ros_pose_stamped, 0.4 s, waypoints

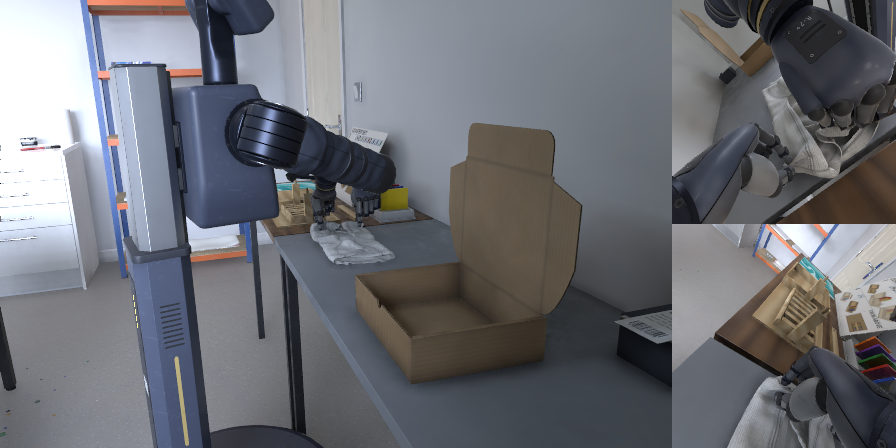R 408 301 28, -1 -5 -100, 28 96 -5, 0, tips 15 40 123, 17 55 124, 7 45 63, -10 43 56, -22 42 51. L 536 271 26, -1 -3 -100, 28 96 -3, 0, tips 18 -40 123, 21 -56 124, 7 -45 63, -10 -43 56, -22 -42 51. Base. Camera -265 -1088 433, 45 86 -25, 88 -47 -4
right_pose: {position: {x: 0.4076, y: 0.3011, z: 0.0277}, orientation: {x: -0.142, y: -0.990, z: 0.024, w: 0.001}}
right_gripper: {position: 0.0000}
right_thumb: {thumb_x: 0.0152, thumb_y: 0.0397, thumb_z: 0.1228}
right_index: {index_x: 0.0166, index_y: 0.0555, index_z: 0.1238}
right_middle: {middle_x: 0.0066, middle_y: 0.0451, middle_z: 0.0625}
right_ring: {ring_x: -0.0100, ring_y: 0.0431, ring_z: 0.0559}
right_little: {little_x: -0.0218, little_y: 0.0420, little_z: 0.0511}
left_pose: {position: {x: 0.5362, y: 0.2705, z: 0.0263}, orientation: {x: -0.141, y: -0.990, z: 0.015, w: 0.002}}
left_gripper: {position: 0.0000}
left_thumb: {thumb_x: 0.0179, thumb_y: -0.0403, thumb_z: 0.1226}
left_index: {index_x: 0.0215, index_y: -0.0556, index_z: 0.1238}
left_middle: {middle_x: 0.0068, middle_y: -0.0446, middle_z: 0.0631}
left_ring: {ring_x: -0.0097, ring_y: -0.0431, ring_z: 0.0558}
left_little: {little_x: -0.0218, little_y: -0.0415, little_z: 0.0511}
base: {forward: 0.0000, left: 0.0000, turn_left: 0.000}

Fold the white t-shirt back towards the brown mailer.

right_pose: {position: {x: 0.4032, y: 0.2832, z: 0.0634}, orientation: {x: -0.142, y: -0.990, z: 0.002, w: 0.001}}
right_thumb: {thumb_x: 0.0192, thumb_y: 0.0697, thumb_z: 0.1077}
right_index: {index_x: 0.0217, index_y: 0.0277, index_z: 0.1086}
right_ring: {ring_x: -0.0101, ring_y: 0.0434, ring_z: 0.0557}
right_little: {little_x: -0.0214, little_y: 0.0420, little_z: 0.0511}
left_pose: {position: {x: 0.5310, y: 0.2518, z: 0.0631}, orientation: {x: -0.141, y: -0.990, z: 0.001, w: 0.001}}
left_thumb: {thumb_x: 0.0179, thumb_y: -0.0607, thumb_z: 0.1139}
left_index: {index_x: 0.0195, index_y: -0.0367, index_z: 0.1148}
left_middle: {middle_x: 0.0069, middle_y: -0.0443, middle_z: 0.0632}
left_ring: {ring_x: -0.0099, ring_y: -0.0434, ring_z: 0.0556}
left_little: {little_x: -0.0214, little_y: -0.0416, little_z: 0.0518}
